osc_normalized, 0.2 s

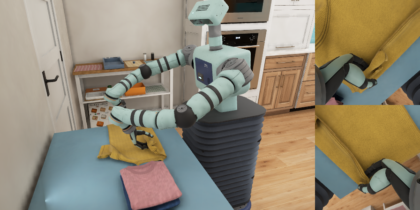R 451 -121 41, -94 -3 -34, 34 1 -94, 28, tips 13 19 104, 18 60 105, 3 60 105. L 444 136 43, -94 1 -34, -34 1 94, 29, tips 13 -19 105, 18 -60 105, 3 -60 105. Base. Camera 633 992 588, -24 -89 -39, -96 27 -2

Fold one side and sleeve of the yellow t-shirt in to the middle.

[0.112, 0.001, 0.015, 0.006, -0.122, 0.000, 0.30, 0.000, 0.000, 0.000, 0.000, 0.000, 0.000, 0.000, 0.000, 0.000, 0.111, 0.000, 0.016, 0.011, -0.103, 0.000, 0.28, 0.000, 0.000, 0.000, 0.000, 0.000, 0.000, 0.000, 0.000, 0.000, 0.000, 0.000, 0.000]
